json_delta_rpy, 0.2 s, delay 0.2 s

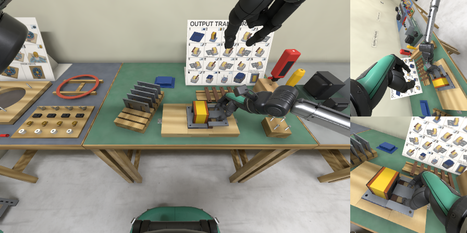R 490 -172 49, 0 42 -91, 100 0 0, 20, tips 15 23 124, 15 70 125, 6 45 63, -10 43 56, -22 42 51. L 403 -122 354, 42 8 -90, -20 98 0, 15, tips 15 -26 124, 15 -68 126, 6 -44 74, -10 -40 66, -22 -39 59. Base. Head 0 42. Camera 147 0 448, 64 0 -77, 0 -100 0

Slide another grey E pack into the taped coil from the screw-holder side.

{"right": {"position": {"x": 0.0, "y": 4.4, "z": -0.5}, "grip": 0.05}}
